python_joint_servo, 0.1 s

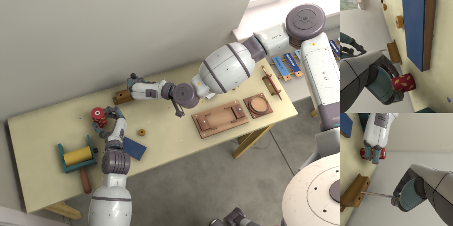R joints 122 37 -123 115 -4 -51 51, 795 -34 172, 83 -21 -52, 36 91 20, 0, tips 23 45 152, 25 68 154, 9 56 79. L joints 49 43 -42 111 22 -32 -46, 785 145 57, 90 16 -42, -17 99 0, 44, tips 21 -25 153, 30 -87 154, 5 -91 154. Torso joints 484. Base. Camera 312 326 1237, 24 -32 -91, -66 -74 8
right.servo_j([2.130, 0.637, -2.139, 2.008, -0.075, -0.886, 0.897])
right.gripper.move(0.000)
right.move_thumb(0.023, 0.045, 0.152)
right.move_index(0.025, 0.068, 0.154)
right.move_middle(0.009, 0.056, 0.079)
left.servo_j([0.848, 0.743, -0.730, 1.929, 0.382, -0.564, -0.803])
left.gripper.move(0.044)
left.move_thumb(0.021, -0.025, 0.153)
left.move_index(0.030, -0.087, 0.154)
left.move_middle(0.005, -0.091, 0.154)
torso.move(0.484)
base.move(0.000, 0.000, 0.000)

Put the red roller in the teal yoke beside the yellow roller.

right.servo_j([2.126, 0.653, -2.147, 2.007, -0.124, -0.866, 0.885])
right.move_thumb(0.023, 0.050, 0.151)
right.move_index(0.026, 0.062, 0.152)
right.move_middle(0.009, 0.055, 0.079)
left.gripper.move(0.029)
left.move_thumb(0.022, -0.042, 0.150)
left.move_index(0.030, -0.076, 0.152)
left.move_middle(0.006, -0.083, 0.152)
